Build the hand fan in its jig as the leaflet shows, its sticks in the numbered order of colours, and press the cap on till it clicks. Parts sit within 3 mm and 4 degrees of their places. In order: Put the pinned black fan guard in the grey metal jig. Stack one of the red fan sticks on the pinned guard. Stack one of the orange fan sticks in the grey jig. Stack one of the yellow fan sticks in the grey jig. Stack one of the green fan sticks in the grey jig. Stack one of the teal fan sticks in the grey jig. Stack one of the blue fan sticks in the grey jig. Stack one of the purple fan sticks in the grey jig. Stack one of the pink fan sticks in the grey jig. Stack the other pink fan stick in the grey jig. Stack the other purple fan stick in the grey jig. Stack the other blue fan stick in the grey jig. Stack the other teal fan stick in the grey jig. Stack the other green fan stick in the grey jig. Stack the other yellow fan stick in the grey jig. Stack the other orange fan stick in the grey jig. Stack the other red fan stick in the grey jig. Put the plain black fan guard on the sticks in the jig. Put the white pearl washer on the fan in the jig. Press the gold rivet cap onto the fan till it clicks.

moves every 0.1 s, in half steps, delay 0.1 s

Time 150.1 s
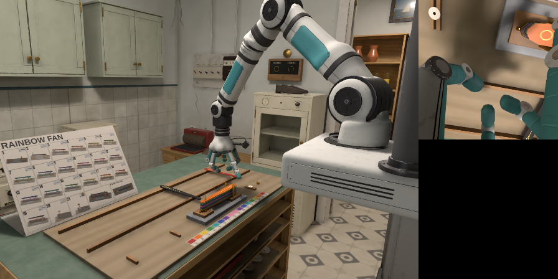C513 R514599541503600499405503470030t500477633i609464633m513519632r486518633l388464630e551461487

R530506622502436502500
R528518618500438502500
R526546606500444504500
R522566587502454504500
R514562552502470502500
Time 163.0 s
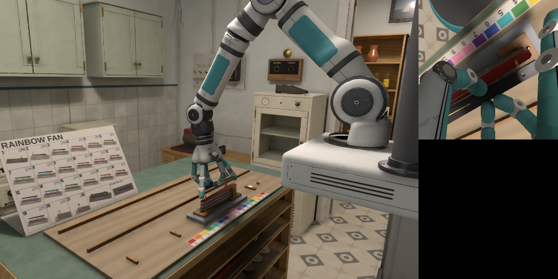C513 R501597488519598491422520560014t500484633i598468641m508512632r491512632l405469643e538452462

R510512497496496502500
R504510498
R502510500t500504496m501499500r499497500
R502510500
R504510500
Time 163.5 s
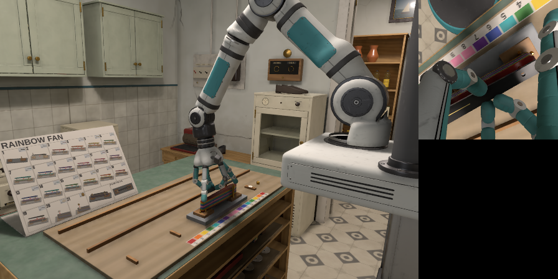C513 R502601487518598489421521557014t500484632i598468641m509512632r491512633l405469643e537454464

R502512500
R502514500
R502516500
R502510500
hold
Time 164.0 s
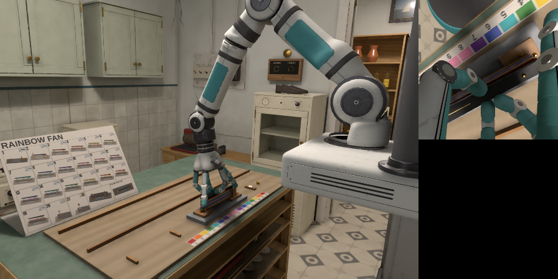C513 R502605487518598489421521557014t500484632i598468641m509512632r491512633l405469643e535456465

hold
hold
R504500500t500502499i502499499r500499500
Rt500499500i501500500m500499500r500499500
Rm500501500r500501500
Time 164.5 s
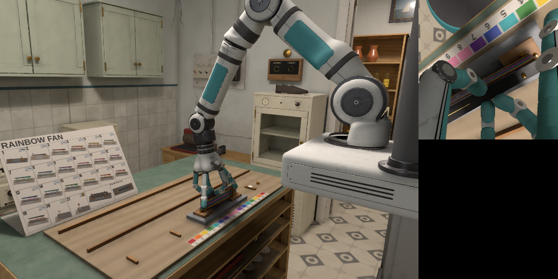C513 R502605488518598490421521557014t500483633i598468641m509512632r491511632l405469643e535456465

Rm501501500r499501500
Rt500499499m501502500r499502500
R504496502t500498500m502503501r498502501l499500499
R512484514500498502500t500495500i503499498m504506501r495506501l498499499
R523470529502496504500t500495501i509497493m504506501r495507501l490497493
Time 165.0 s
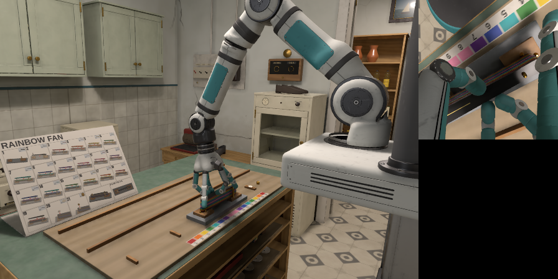C513 R503604489518598490420521557021t500480632i597468642m511515632r489514633l405469642e536455465

R540470551503494506500i508497494m503504500r497505500l487496491
R552478567503492506500i511496491l488496491
R557488575503490506500i510497492l491497493
R559496578505490507500i507498494l494498495
R559498576505492507500
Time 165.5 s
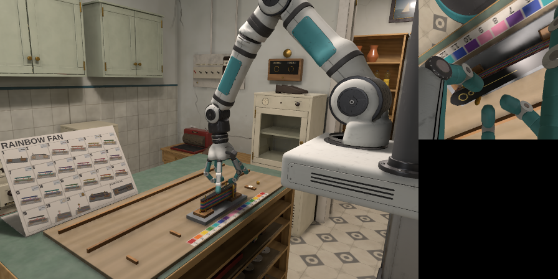C513 R516599506512599494415514551030t500477633i608465634m514518632r486519633l389464631e547451472

R557498575505492507500i505499496
R557498575503490506500i504499496
R559500576503490506500
R559508576505492507500
R557520575505492507500
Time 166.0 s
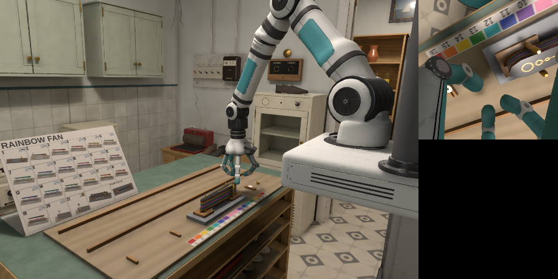C513 R531600527506600497411506544030t500477633i612464630m514519632r486519633l388463630e557452481

R555546575503492506500
R552568569503492506500
R540562553503494506500
R528540534503496504500
R514518514
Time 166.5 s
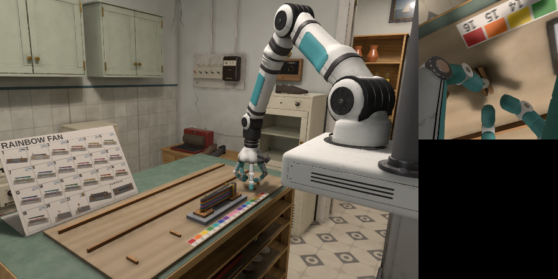C513 R543614543500600499408500538030t500477633i612464629m514519632r486519633l388463630e562463495

hold
hold
hold
hold
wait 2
R500498496
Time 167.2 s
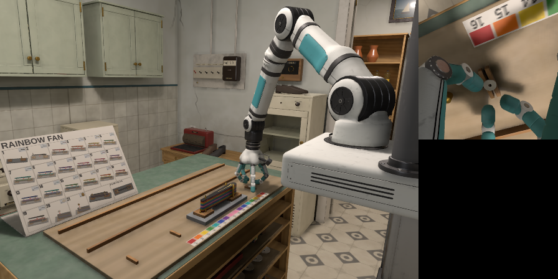C513 R543614544500600500408500538030t500477633i612464629m514519632r486519633l388463630e562464496

hold
hold
hold
R500508498t500504500m498497500r502497500
R498518496t500502499m499499499r501499499
R498518498t500504497i498501502m498497498r503497498l501501501
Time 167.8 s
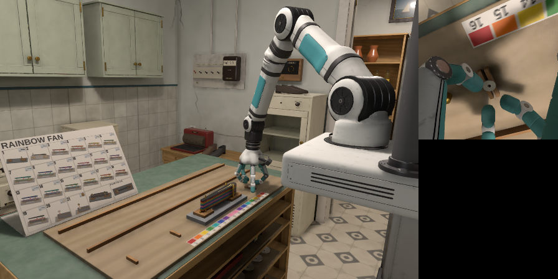C513 R543616543500600500408500538027t500479633i612464629m513517633r487518633l388463630e562465496

R500514498t500502500i501500500m499498500r501498500l499500499
R502508498t500502499i500500501m499499499r501498499l500500499
R502504498t500504498i496501504m498497498r502497498l503501503
Rt500499500i499500500m500501500r500500501l499499499
Rt500501500i499500500m499499500r501499500l501500501
